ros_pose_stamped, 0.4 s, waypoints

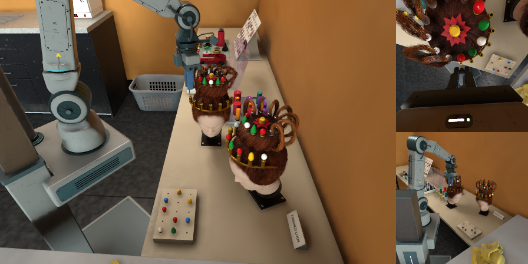R 383 -212 269, -1 0 -100, -47 -88 0, 13. Base. Camera -176 -779 674, 57 55 -61, 68 -74 -2
pose: {position: {x: 0.3826, y: -0.2118, z: 0.2690}, orientation: {x: 0.971, y: -0.240, z: -0.004, w: 0.000}}
gripper: {position: 0.0131}
base: {forward: 0.0000, left: 0.0000, turn_left: 0.000}

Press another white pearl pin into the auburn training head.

pose: {position: {x: 0.3869, y: -0.2090, z: 0.2671}, orientation: {x: 0.971, y: -0.240, z: 0.002, w: 0.000}}
gripper: {position: 0.0000}
